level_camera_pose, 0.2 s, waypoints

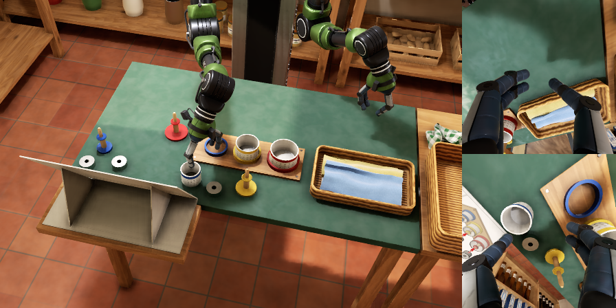R -69 1085 918, 0 100 0, 65 0 76, 86, tips 0 -52 145, 12 51 147, -12 51 147. L 476 1060 1097, 0 100 0, 73 0 -69, 31, tips 0 25 145, 12 -23 146, -12 -23 147. Base. Camera 1187, 1 76 65, 100 -1 0
R483771480500600500565500576086t500500500i500500500m500500500 L619765524500600500573500431031t500500500i500500500m500500500 B500500500

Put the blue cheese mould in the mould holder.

R475774475500600501567499574086t500499500i500501500m500501500
